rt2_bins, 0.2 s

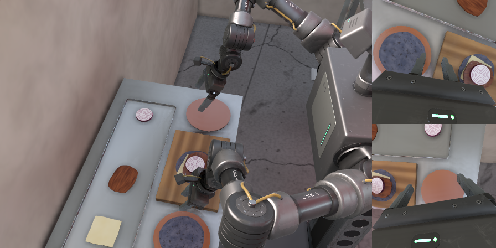R 515 -182 125, 46 8 -89, 18 -98 1, 110. L 531 225 78, 46 -2 -89, -2 -100 1, 40. Camera 471 803 1136, 6 -64 -76, -99 -10 0

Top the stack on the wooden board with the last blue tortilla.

0 128 128 128 128 128 128 0 131 154 114 128 128 145 162
